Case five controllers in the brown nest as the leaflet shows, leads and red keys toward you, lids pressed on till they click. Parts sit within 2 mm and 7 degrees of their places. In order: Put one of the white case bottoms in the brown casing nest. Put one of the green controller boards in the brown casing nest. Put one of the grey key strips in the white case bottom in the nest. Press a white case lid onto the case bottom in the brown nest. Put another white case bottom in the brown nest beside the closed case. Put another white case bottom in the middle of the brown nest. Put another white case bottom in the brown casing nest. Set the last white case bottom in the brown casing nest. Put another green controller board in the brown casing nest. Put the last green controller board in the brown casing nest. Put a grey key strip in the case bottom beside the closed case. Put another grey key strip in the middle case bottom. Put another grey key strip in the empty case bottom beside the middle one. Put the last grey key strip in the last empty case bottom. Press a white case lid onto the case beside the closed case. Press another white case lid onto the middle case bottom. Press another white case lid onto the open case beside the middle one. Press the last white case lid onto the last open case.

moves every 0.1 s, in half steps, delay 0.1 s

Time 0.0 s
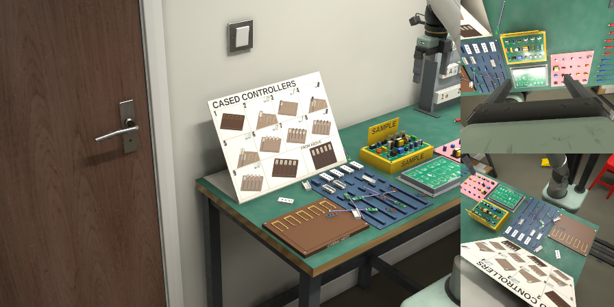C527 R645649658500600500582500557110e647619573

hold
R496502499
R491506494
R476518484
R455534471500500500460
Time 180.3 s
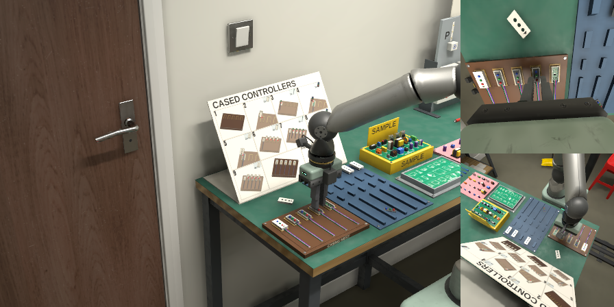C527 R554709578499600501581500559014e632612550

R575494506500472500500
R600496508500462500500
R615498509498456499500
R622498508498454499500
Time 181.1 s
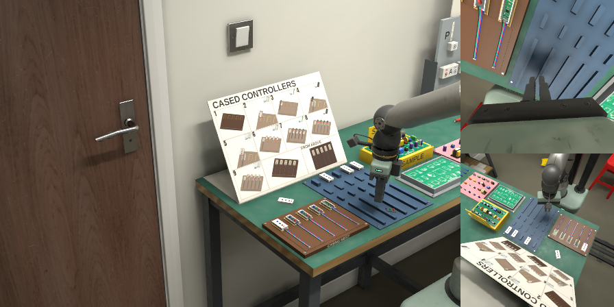C527 R595707581499600500541501591008e647609518

R527510502501490498500
R508512501
R502508501
R500504500
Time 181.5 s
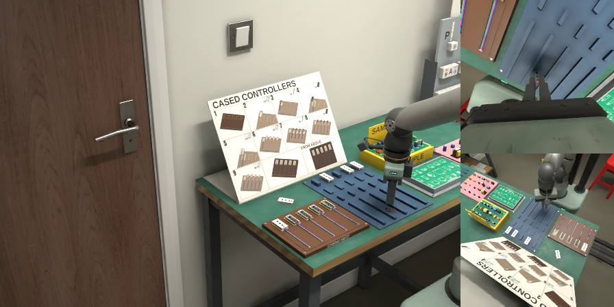C527 R603709581499600500531500595008e648609514

hold
hold
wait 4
R500504500
R500506500
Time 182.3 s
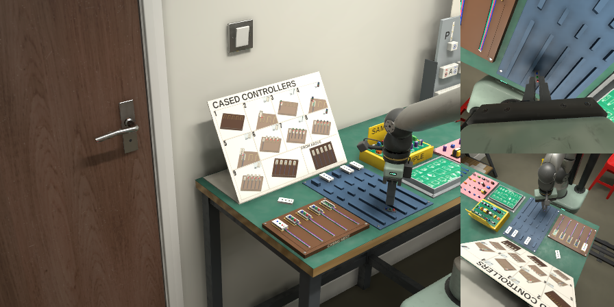C527 R603710581500600500531500595008e648609515

R500512500
R500516500
R500518500
R500518500
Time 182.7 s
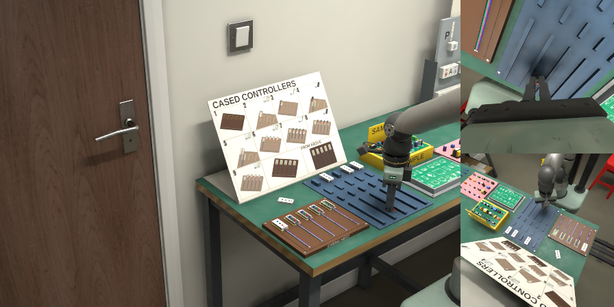C527 R603713581500600500531500595008e647609516

R500514500
R500508500
hold
hold
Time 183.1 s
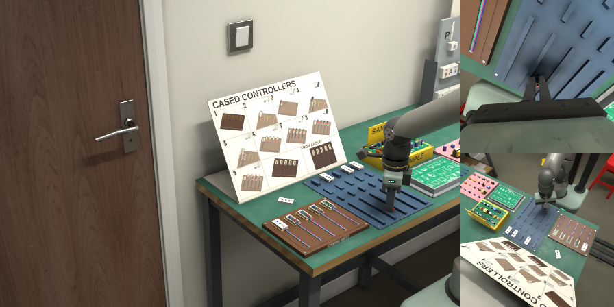C527 R603715581500600500531500595008e647609518

R500500500500500500493
hold
hold
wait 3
R500494500
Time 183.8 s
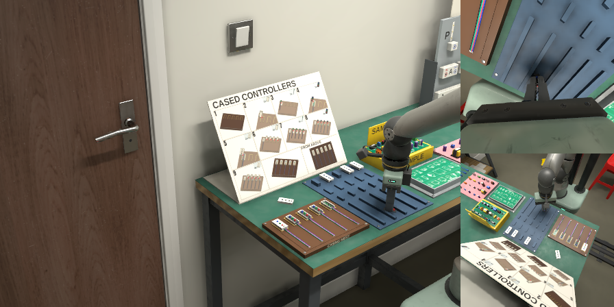C527 R603715581500600500531500595004e647609518

R498486499
R491480501500504500500
R478478502500510500500
R442482505500524500500
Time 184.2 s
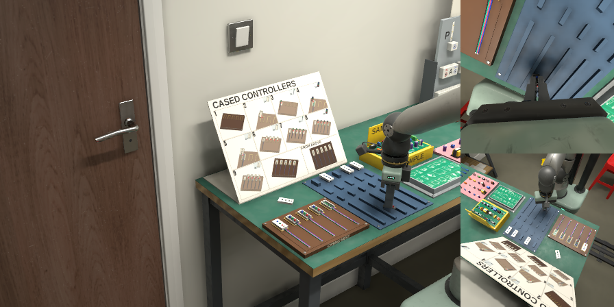C527 R601712581500600500534500594004e647609517

R408488509500540500500
R388490511500550500500
R382488511499552502500
R383492512499550502500
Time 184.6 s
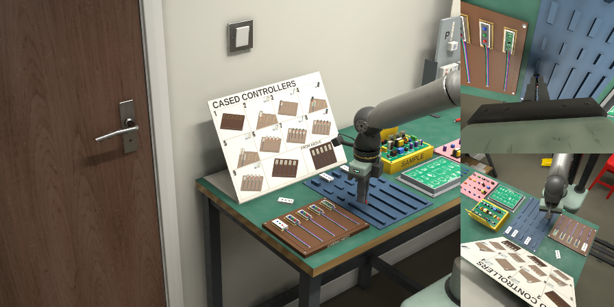C527 R581709583500600500561500579004e643608529

R395496510499546502500
R431504507500532500500
R467510502500516500500
R487510501
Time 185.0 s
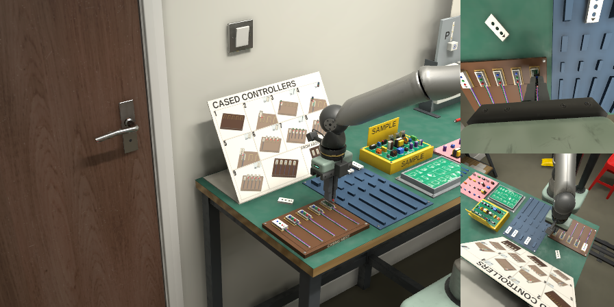C527 R562708585501600499580500560004e636611549

R497506501
R502504501
hold
R500500500
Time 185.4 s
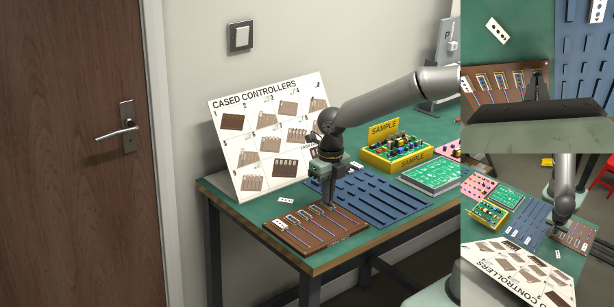C527 R561710585500600499582500558004e635612551

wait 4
R500502500502500501500
R500502500501500503500
R500506500
R500508500
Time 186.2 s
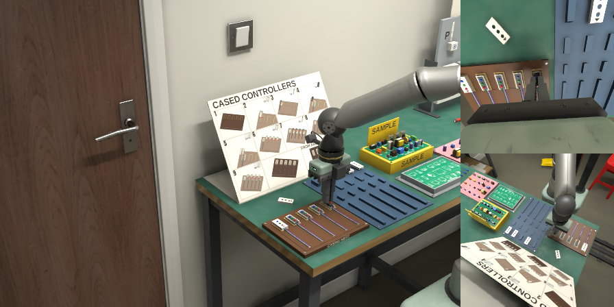C527 R561710585499600500582501558004e635612550

R500508500
R500506500
hold
hold
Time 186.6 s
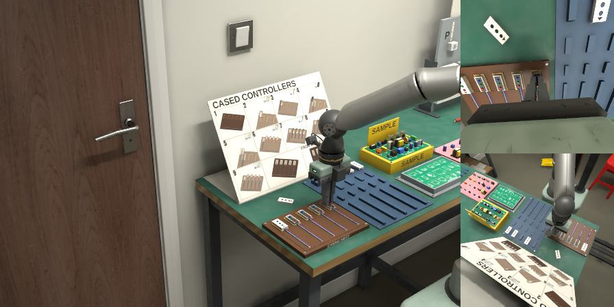C527 R561712585499600500582501558004e635612551

hold
R500500500500500500510
hold
hold
hold
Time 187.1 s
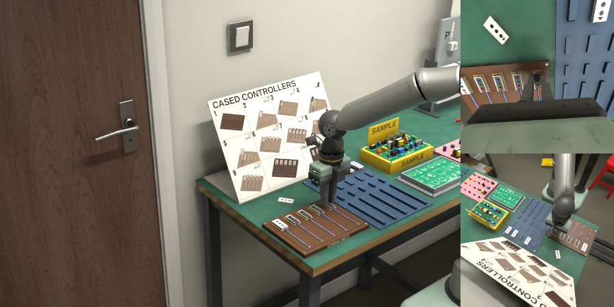C527 R561712585499600500582501558014e635612551

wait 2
R500494500
R499488502
R500482504
R504482510500500500514
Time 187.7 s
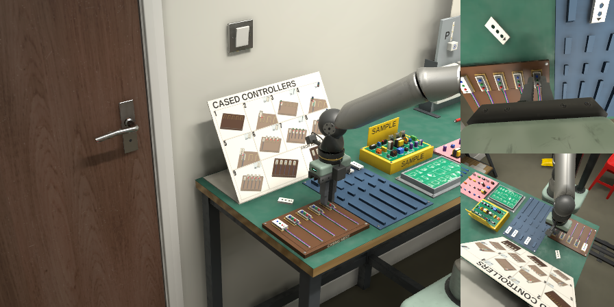C527 R561710585499600500582501558014e635612550

R516486530
R525492555
R535496581
R542496599
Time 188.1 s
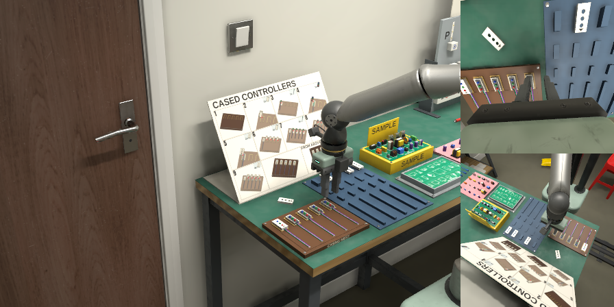C527 R564707592499600500582501558028e636612551

R548496607
R548496607
R547496605501502498500e512518556
R545496602
